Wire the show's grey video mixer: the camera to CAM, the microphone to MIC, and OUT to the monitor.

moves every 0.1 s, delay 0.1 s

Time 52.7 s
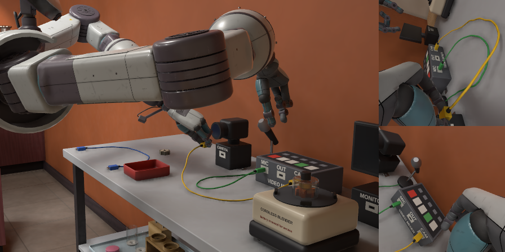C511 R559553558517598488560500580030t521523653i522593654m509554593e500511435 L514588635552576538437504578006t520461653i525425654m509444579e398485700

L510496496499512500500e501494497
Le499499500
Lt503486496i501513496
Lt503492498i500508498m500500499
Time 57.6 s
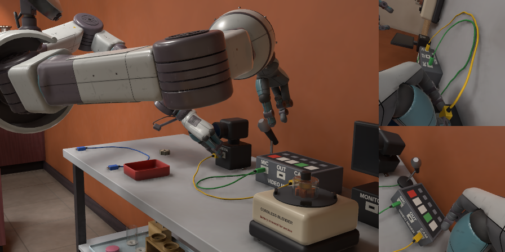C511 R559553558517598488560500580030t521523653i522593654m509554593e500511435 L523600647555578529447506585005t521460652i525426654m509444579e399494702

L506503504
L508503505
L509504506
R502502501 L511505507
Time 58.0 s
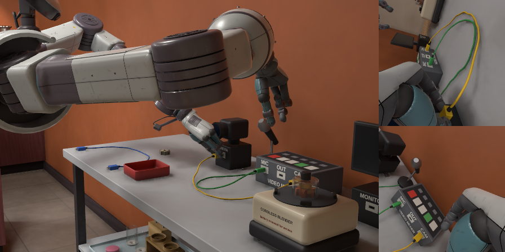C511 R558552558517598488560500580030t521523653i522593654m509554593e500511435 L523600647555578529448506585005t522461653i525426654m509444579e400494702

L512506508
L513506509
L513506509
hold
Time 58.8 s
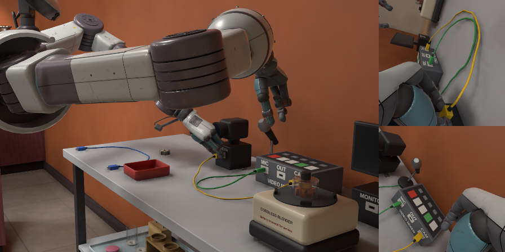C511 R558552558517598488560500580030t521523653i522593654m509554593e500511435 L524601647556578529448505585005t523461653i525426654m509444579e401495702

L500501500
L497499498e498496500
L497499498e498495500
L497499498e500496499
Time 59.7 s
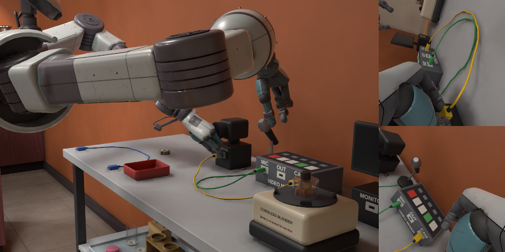C511 R559553558517598488560500580030t521523653i522593654m509554593e500511435 L524601647556578529447506585006t521461653i525426654m509444579e400494702

Lt500501500
hold
Li500500499
Lt501502499i500498499
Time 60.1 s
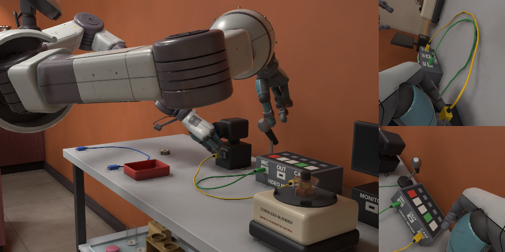C511 R559553558517598488560500580030t521523653i522593654m509554593e500511435 L524600647555578529448505585009t520464653i524424654m509444579e400493702

Lt501506499i499493500m500501503
Lt501508500i498490501m500502508
Lt500504501i498494501m500502509
L499500500m500500508
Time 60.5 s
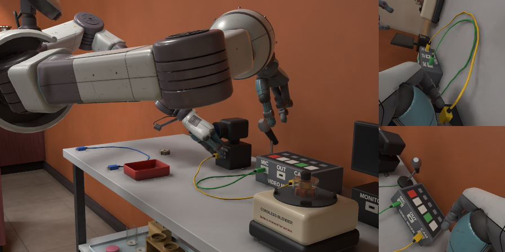C511 R559553558517598488560500580030t521523653i522593654m509554593e500511435 L524600647555578529448505585020t521471653i523415655m509446586e400493702

L497500498t500499500m500499506
L494500496t500499500m500500503
Lt500499500m500500502
hold
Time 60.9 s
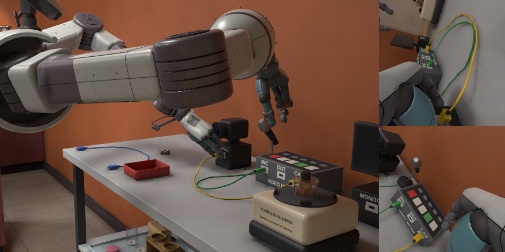C511 R559553558517598488560500580030t521523653i522593654m509554593e500511435 L522600646555578529447505585019t521470653i522415655m509446592e399493702

hold
Lt500497500i501504500
Lt500496500i501505500
Lt500496500i501505500
Lt500496500i500505500
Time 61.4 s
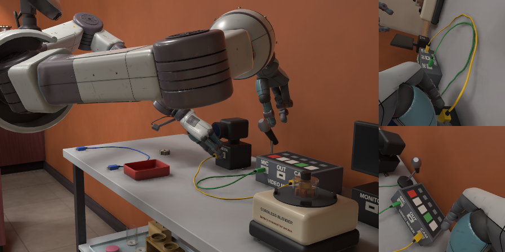C511 R559553558517598488560500580030t521523653i522593654m509554593e500511435 L522600646555578529448505585013t522466653i523418655m509446592e399493702

Lt500496500i500505500
Li500505500
Lt500502500i501505500
Lt500492498i501508498
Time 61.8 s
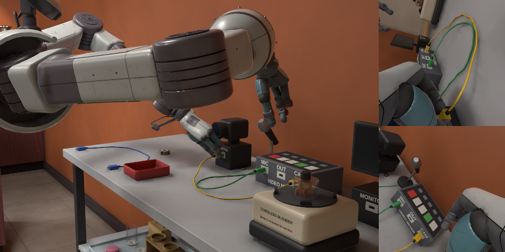C511 R559553558517598488560500580030t521523653i522593654m509554593e500511435 L522600646555578529448505585008t522463653i523423655m509446592e399493702

Lt503472490i505526489m500500497
Lt505455480i508540479m500501496
L500501500t506451476i509544474m500500496
L502501501m500500496
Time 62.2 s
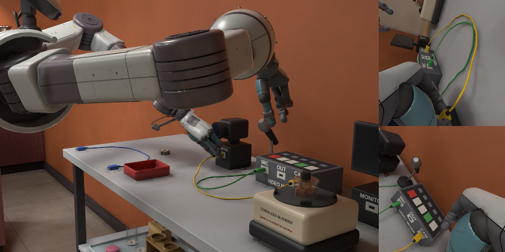C511 R559553558517598488560500580030t521523653i522593654m509554593e500511435 L522600646555578529447506585004t522461653i525427654m509446589e399494703

L504502502t507452476m500500496
L506503503m500500496
L507504504m500500496
L509504506
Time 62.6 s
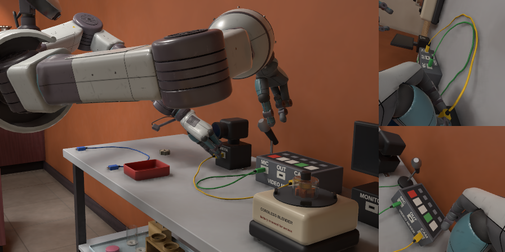C511 R559552558517598488560500580030t521523653i522593654m509554593e500511435 L522601646555578529448506585004t522461652i524426654m509446584e400494702

L510505507m500500496
L511506508
L512506508
Li509545474m500498499
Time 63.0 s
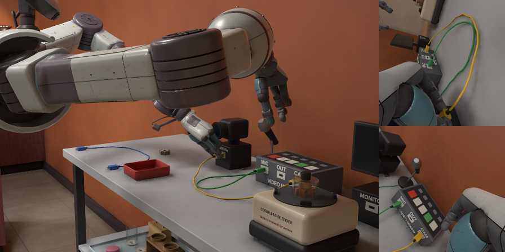C511 R558552558517598488560500580030t521523653i522593654m509554593e500511435 L522601646555578529448506585004t523461652i525426654m509446580e400494702

L510505507
L506504505
L503502503
L500500500
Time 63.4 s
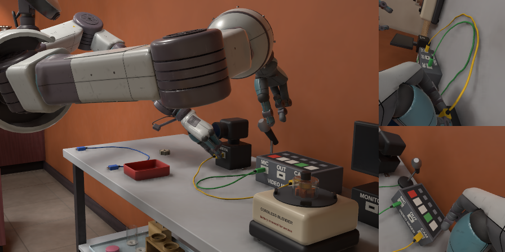C511 R559552558517598488560500580030t521523653i522593654m509554593e500511435 L522601646555578529448505585005t523461652i525426654m509444579e400494702

L499500500
L499500500
hold
hold
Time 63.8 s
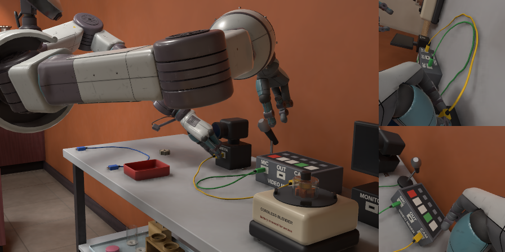C511 R559553558517598488560500580030t521523653i522593654m509554593e500511435 L522600646555578529447506585005t522461652i524426654m509444579e399494703

hold
Lt503474491i504525490
L500500500t501500500i500501500
L501500500t500501500i500499500
hold
Lt500500499i500500499
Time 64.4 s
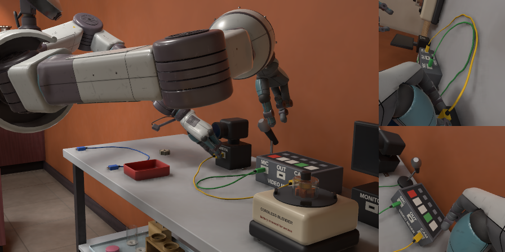C511 R559553558517598488560500580030t521523653i522593654m509554593e500511435 L522600646555578529448506585009t522464653i524424655m509444579e399494702

L500499500i500499500
L498498500t500504500i500496500m500500501
L497497498t500507500i499490500m500499504
L494493496t500508501i499490500m500502509
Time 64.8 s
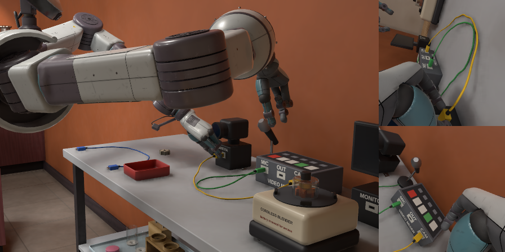C511 R559553558517598488560500580030t521523653i522593654m509554593e500511435 L522600646555578529448505585015t521468652i524419654m509444581e399493703

R497501502500501500500t500503500 L490487494t500504501m499502509
R483504512499507499500t500506500i500496500 L484477493500497500500i499498500m499501508
R467508524499513498500 L476469496500492501500m500500505
R455510534498517498500e521484532 L464472510500489501500
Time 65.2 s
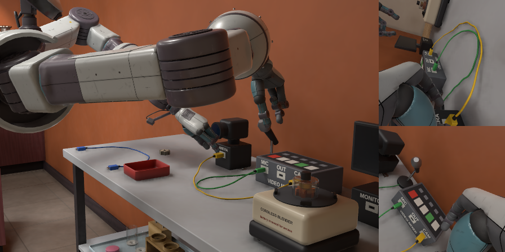C511 R552555563516598485568500573024t522528653i522590654m509554593e503510439 L515590644554578532443505582022t521472653i522413655m508446591e393485702

R449512539498520498500t500499500i500500501e528479547 L453481526500487501500e447499518
R446513542497521498500t500503500i500497500m500500499e532477561 L449488536499487501500e433521527
R446513543497521498500t499500500i500499500m500501500e532476573 L449491540499487501500e427534527
R448514540497521498500t499500500i500498500e529478583 L451495539500487502500e428542522
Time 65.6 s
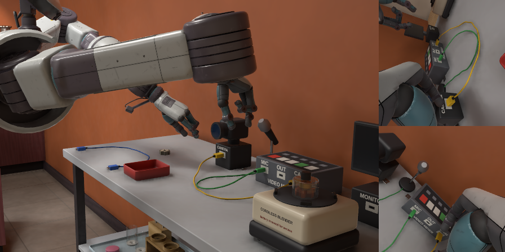C511 R529560580514597478587499549022t521529653i522588655m509554592e515500463 L493584657545579541428505569022t521472653i522413655m509446592e365491712

R450514538496521499500t500506499i501492499m500500499e524481589 L452495537500488501500e430539515
R450513537496521499500t501500500i500499500m500500501e518485594 L453495537500488501500e432528508
R449513538496521499500t500499500i500501500m500500501e511489597 L454494538500488501500e435527502
R448514539496521500500m500500501e504495598 L453495539500488501500
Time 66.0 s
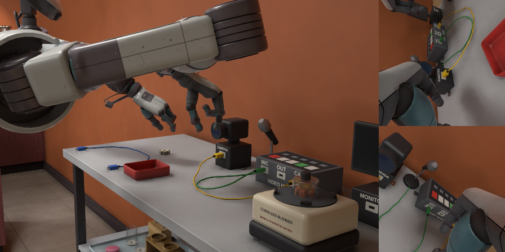C511 R507566595508595471598498520020t522530653i522586655m509554593e523494502 L472581674536580549417504555022t521472653i522413655m509446592e335506716

R448513540496521500500e497501596 L451496541500488501500
R449513539496521500500e487493593 L452496540500488501500e436526486
R449514538496521501500e478485587 L453497538500488501500
R449513538496520501500e468474582 L454497539500488501500
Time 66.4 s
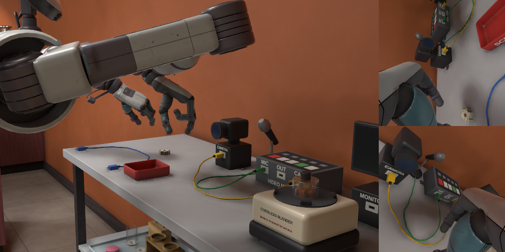C511 R485572612498594466599498489021t521529653i522587655m509554593e519491541 L450580692526580554408503539022t521472653i522413655m509446592e307517710

R450514537496520501500e457464578 L454496539499488501500
R451513537496521501500e450464573 L453496539499488501500
R450514538497522501500e448473567 L452496540500487501500
R450515538498522502500e461501557 L452496540500487501500
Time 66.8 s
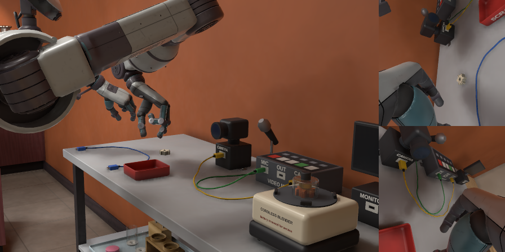C511 R462578628486592463591496458021t521529653i522587655m509554593e498477574 L429578709514581557402502522022t521472653i522413655m509446592e284527699

R452516537498522502500e484543546 L453497539500488501500
R454519534498523503500e498570537 L456497539500488502500
R457522533497523503500e490560535 L458496539500488502500
R465525527497522503500e489547526 L460496535499490501500
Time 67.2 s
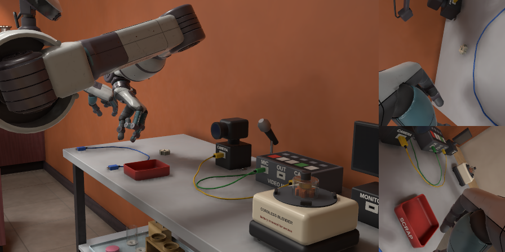C511 R441586643472590466571496430021t521529653i522587655m509554593e491498592 L409576726503582558400500504022t521472653i522413655m509446592e269537687

R479528515498520503500e494529514 L464497530500491500500
R492526504499515503500e497506504 L474498520500493500500e488505487
R501513500501508502500e499495500 L489498509
hold
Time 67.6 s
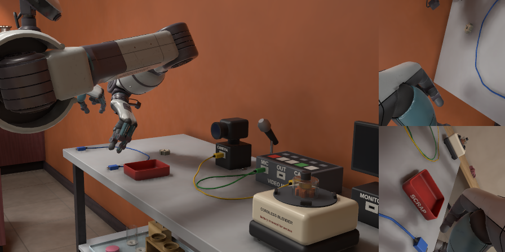C511 R434595648463588471555495417021t521529653i522587655m509554593e488505597 L397576736498582557400501495022t521472653i522413655m509446592e263541681

hold
R500501500500500500500
R500500500
hold
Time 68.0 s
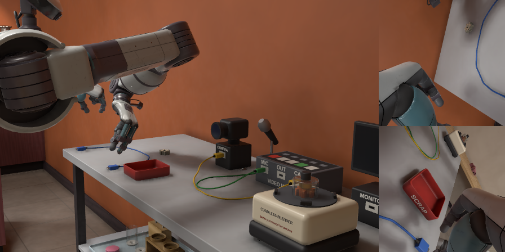C511 R435595648462588472554496416021t521529653i522587655m509554593e489504596 L397576736497582557400500495022t521472653i522413655m509446592e263540680

hold
hold
hold
hold
hold
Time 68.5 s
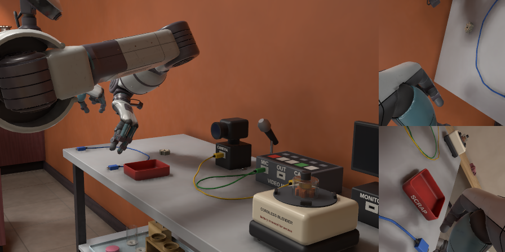C511 R435595648462588472554496416021t521529653i522587655m509554593e489504596 L397576736497582557400500495022t521472653i522413655m509446592e263540681

L501499500
hold
hold
hold
R498512498
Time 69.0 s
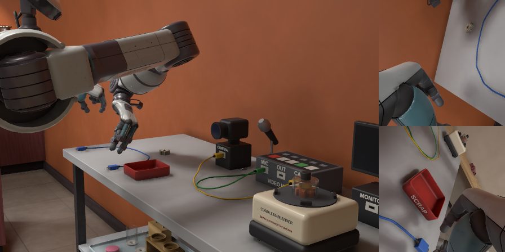C511 R435595648462588472554496416021t521529653i522587655m509554593e489504596 L398575736497582557400500495022t521472653i522413655m509446592e263540681

R496524495e498509504
R495528495e496510506 L500501501
R496525497t500502500i500499500e497511505
R497521498500501500500t500501500e498511504
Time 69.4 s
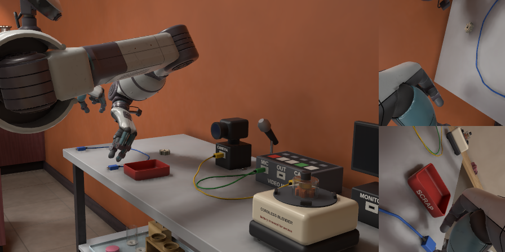C511 R433604646462588472554496416021t521529653i522587655m509554593e488509598 L397575736497582557400500495022t521472653i522413655m509446592e263540681

R499515499t500505499i500496499m500500498e500508501
R500507499t500501500i500499500m500500499e499502501
R500502500t500503500i500497500e500501500
Rt501503501m500500501e500501500
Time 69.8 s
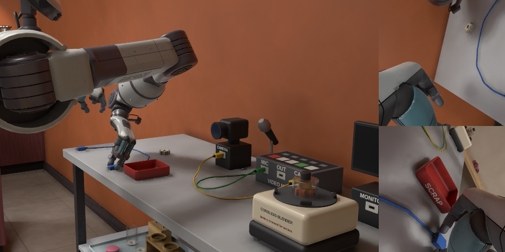C511 R433609646462588472553496416018t520531653i523585654m509554592e488511599 L398575736497582557400500495022t521472653i522413655m509446592e263539681

Ri500496501
Rt502504500
Rt502505500i501495500
R500502499t502506500i501492500
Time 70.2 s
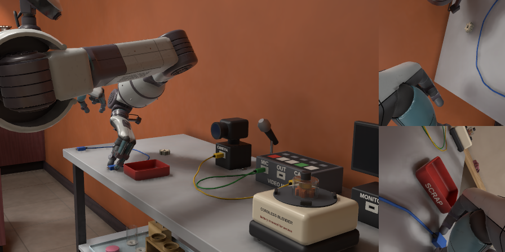C511 R433609646462588472553497416013t520534653i523582655m509554593e488511598 L397575736497582557400500495022t521472653i522413655m509446592e263540681

hold
Rt501505500i501492500 L500500500
Rt501502499i501494498
Rt502509497i502488496m500500498
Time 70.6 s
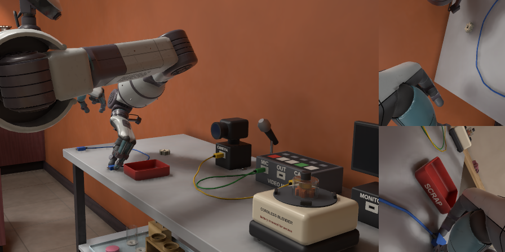C511 R433609645462588472553496416007t520538654i523577656m509554593e487510599 L397575736497582557400500495022t521472653i522413655m509446592e263540681

Rt502515495i503482494m500499496
Rt502519495i503480494
Rm500500496
R499499501m500500496
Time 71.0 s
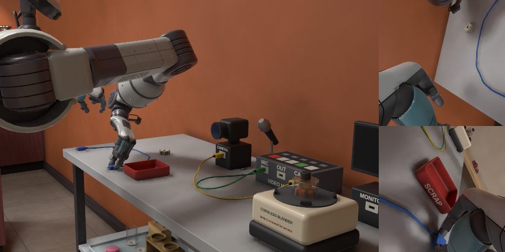C511 R433609645462588472553496416005t520539653i524575656m509554589e487511599 L397575736497582557400500495022t521472653i522413655m509446592e263540681

R499495501t503517495i503481493m500500496
R500487500t503515496i503484495m500500496
R500480500t503509498i502489497m500500496e500483497
R500477500t502508498i501491497m500500496e499481498
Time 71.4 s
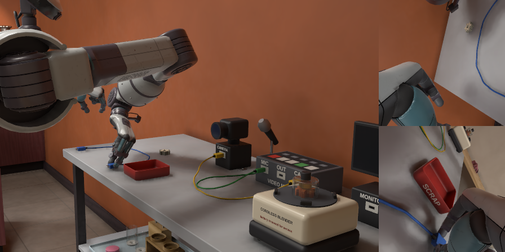C511 R433606646462588472553496415005t520539653i524575656m509554584e488507598 L397575736497582557400500495022t521472653i522413655m509446592e263540681

R499479499m500500496e499483497
R500487500m500501497e500491498
hold
hold
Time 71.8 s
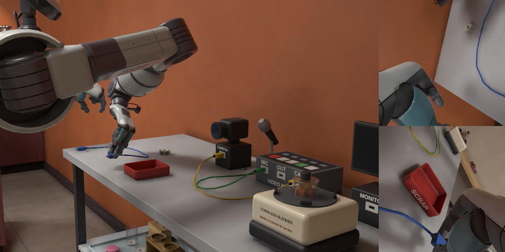C511 R433598645462588472553496416007t521538653i524575655m509555579e487502597 L397575736497582557400500495022t521472653i522413655m509446592e263540681

hold
R509487507500490500500e501505501
R519473515500480500500e503510501
R526465520500475500500t501510497m500501499e495493503
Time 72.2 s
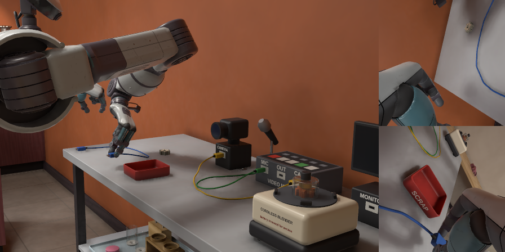C511 R436594648465588468562497421007t521538653i524575655m509555579e488504597 L397575736497582557400500495022t521472653i522413655m509446592e263540681

R529462521500472500500t502512497i502489497e484465505
R529457523500470499500t502514496i502487496e478450504
R529458522500469499500t502515496i503485495e481453499
R529459521501469499500t502517495i503483494e490464494
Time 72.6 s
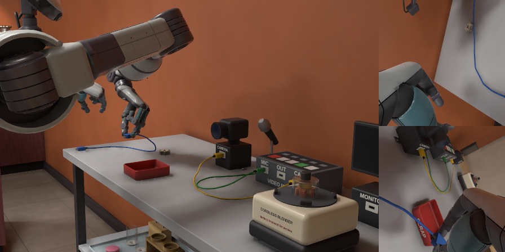C511 R449578656480588456588497453007t521538653i524575655m509556578e481488598 L397575736497582557400500495022t521472653i522413655m509446592e263540681

R530460519501469499500t502518495i503482494e500474488
R532462516501469499500e510483483
R532463512501469499500e520491477
R532465506500469499500e527497472
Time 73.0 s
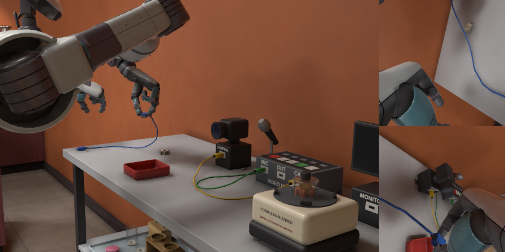C511 R463561664501588452600497497006t520539653i525575655m509556578e485480591 L397575736497582557400500495022t521472653i522413655m509446592e263540681

R532468502500470499500e526488465
R533471497501470500500e522474458
R534472492501469500500e524473450
R534474486501469500500e528480443
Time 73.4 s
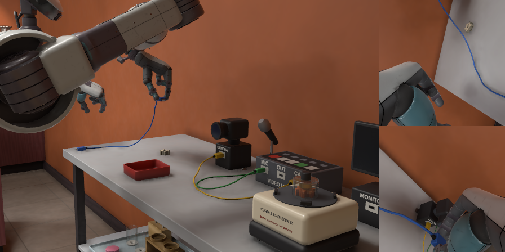C511 R478548665522588458591497541006t520539653i525575655m509556578e495472574 L397575736497582557400501495022t521472653i522413655m509446592e263540681

R535478481501470500500e534495439
R537480477500470500500e538504431
R538484472500469500500t504518495e536508424
R538486467501469500500e532510416
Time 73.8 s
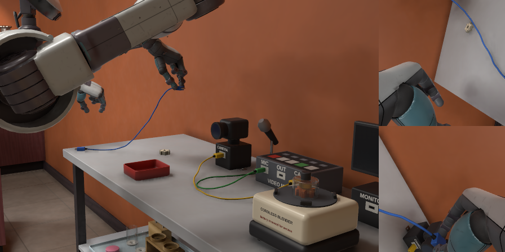C511 R493538657539588472563497577006t520539653i525575655m509556578e509472546 L397575736498582557400501495022t521472653i522413655m509446592e263540681

R538487463501470501500e528516411
R539487461500470501500e522522411
R539488461500470500500e516527413
R539489462500470501500e509528418
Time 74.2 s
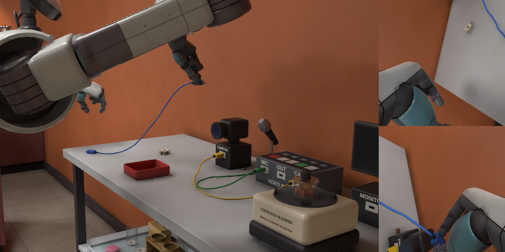C511 R510533642547588492523497597006t521539653i525575655m509556578e519480509 L397575736498582557400501495022t521472653i522413655m509446592e263540681

R538489464500471501500e503527427
R533491469501475501500e499523443
R526493476501481501500
R515496487500490500500
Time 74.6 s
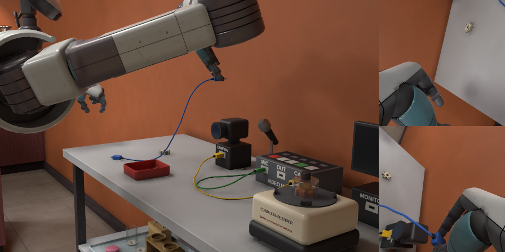C511 R525528629546588511484496599006t521539653i525575655m509556578e519490484 L398575735497582557400501495022t521472653i522413655m509446592e263540681

R505499497500497500500
Rt503516495i502485495
Rt502510497i500490497
Rt502509498i500492498
